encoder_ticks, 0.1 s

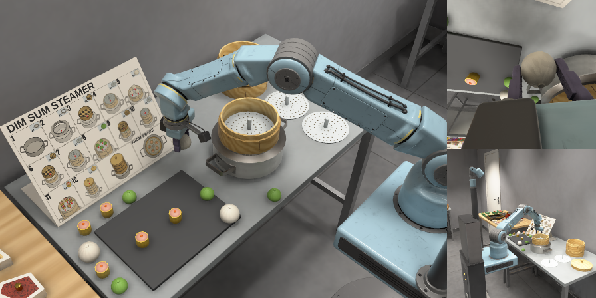R joints -26 62 -1 62 -17 66 -17, 664 287 103, 0 1 -100, 41 -91 -1, 49. Torso joints 535. Base. Camera -120 917 1085, 49 -51 -70, -72 -70 1
1756,2754,2040,2748,1857,2795,1853,49,535,0,0,2048

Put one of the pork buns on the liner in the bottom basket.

1771,2680,2028,2812,1859,2814,1866,48,535,0,0,2048
